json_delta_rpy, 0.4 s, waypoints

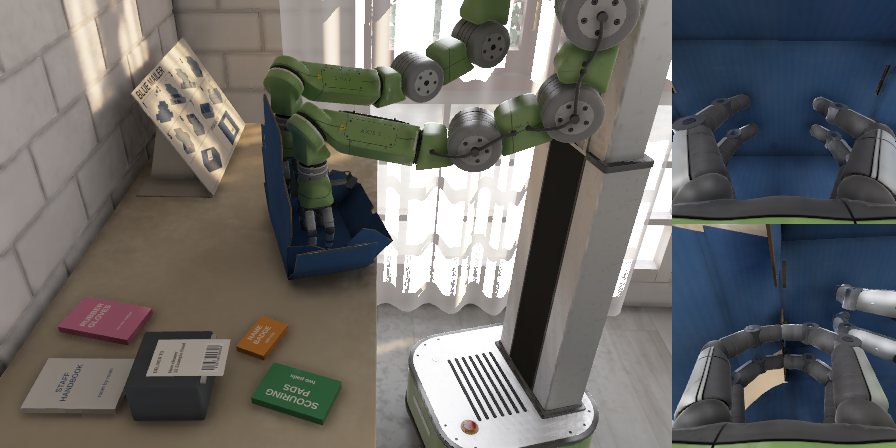R 543 -108 69, 1 0 -100, -1 100 0, 0, tips 18 -6 129, 18 3 130, -18 5 129, -18 -6 129. L 515 21 18, -1 0 -100, 0 100 0, 68, tips 18 39 141, 18 -45 143, -18 -39 142, -18 41 143. Base. Camera 698 1085 754, -17 -82 -55, -98 22 -2

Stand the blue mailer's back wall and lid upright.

{"right": {"position": {"x": -3.0, "y": -0.7, "z": -12.8}, "rotation": {"roll": -0.1, "pitch": 1.5, "yaw": 0.0}, "thumb": {"thumb_x": 0.0, "thumb_y": -0.2, "thumb_z": -2.0}, "index": {"index_x": 0.0, "index_y": -3.0, "index_z": -3.0}, "middle": {"middle_x": 0.0, "middle_y": -4.8, "middle_z": -2.3}, "ring": {"ring_x": 0.0, "ring_y": 6.2, "ring_z": -2.3}}, "left": {"position": {"x": 1.4, "y": -0.2, "z": 4.2}, "rotation": {"roll": 0.0, "pitch": -0.1, "yaw": 0.0}, "grip": 0.51, "thumb": {"thumb_x": 0.0, "thumb_y": 1.1, "thumb_z": 0.0}, "index": {"index_x": 0.0, "index_y": 4.2, "index_z": -1.9}, "middle": {"middle_x": 0.0, "middle_y": -0.6, "middle_z": 1.0}, "ring": {"ring_x": 0.0, "ring_y": -0.5, "ring_z": -0.1}}, "base": {"forward": 0.2, "left": 0.0, "turn_left": 0.1}}
